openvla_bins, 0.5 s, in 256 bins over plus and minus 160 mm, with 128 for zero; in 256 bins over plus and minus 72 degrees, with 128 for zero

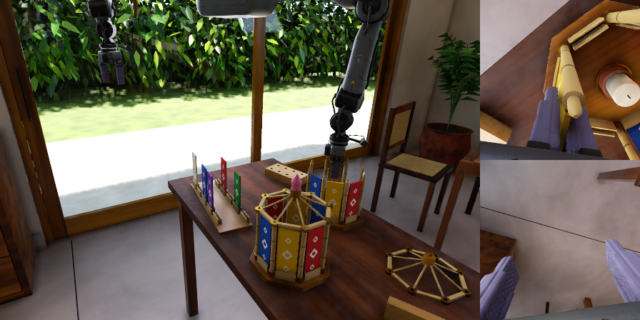R -558 -349 1332, -1 93 38, 84 21 -50, 94. L 360 55 1149, 0 93 38, -31 36 -88, 8. Base. Camera 600, 1 -93 -38

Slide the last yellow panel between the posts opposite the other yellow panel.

128 128 128 128 128 128 255 128 128 128 128 128 128 72 128 128 128
